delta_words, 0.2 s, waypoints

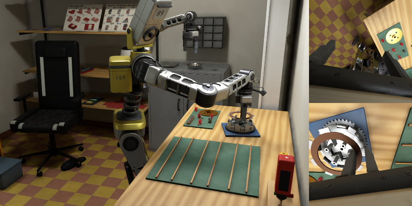R 430 543 1470, 0 100 1, -8 1 -100, 20. L 221 289 2011, 0 100 0, 46 0 -89, 110. Base. Camera 640, 0 30 95, 100 1 0

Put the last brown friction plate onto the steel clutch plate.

R right 1 down 36 close 10 L near 1 tipaway 0 B500500500
